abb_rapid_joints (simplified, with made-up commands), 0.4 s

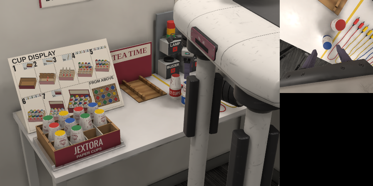R joints 62 97 -84 116 -81 92 -7, 678 -23 158, 1 1 -100, 88 -47 0, 64. Torso joints 633. Base. Camera -751 534 869, 86 -21 -47, -25 -97 -1
MoveAbsJ [61.8,97.1,-83.9,115.8,-80.9,91.7,-7.3], v10, fine, tool0;
g_MoveTo 63.7;
Set_torso [632.8];
Set_base [0.0,0.0,0.0];

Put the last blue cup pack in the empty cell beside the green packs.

MoveAbsJ [62.1,97.1,-84.0,115.5,-81.2,91.7,-7.8], v20, fine, tool0;
Set_base [0.1,0.0,0.0];
